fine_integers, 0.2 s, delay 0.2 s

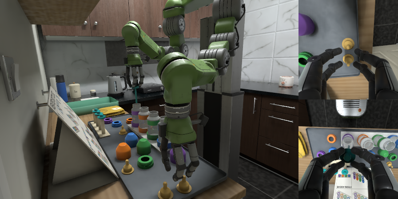R 449 -41 238, 0 0 -100, -4 100 0, 13, tips 19 -15 146, 18 14 146, -18 13 145, -18 -17 147. L 552 433 70, 0 0 -100, 15 99 0, 27, tips 18 21 146, 18 -22 146, -18 -21 146, -18 20 147. Base. Camera 804 759 354, -46 -86 -22, -87 48 -5
44883,-4062,23827,674,-31404,-58,1278,1935,-1471,14557,1842,1407,14580,-1842,1328,14537,-1842,-1667,14660,55244,43284,7033,-2315,-31312,19,2716,1821,2105,14610,1842,-2210,14580,-1842,-2118,14640,-1842,2025,14665,0,0,0

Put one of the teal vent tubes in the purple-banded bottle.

44839,-3877,18821,577,-31393,-33,0,1836,-1152,14443,1842,615,14279,-1842,643,14312,-1842,-658,14242,55259,43335,6997,-2317,-31319,19,2174,1870,1857,14593,1842,-1760,14616,-1842,-1692,14579,-1842,1600,14603,22,8,0
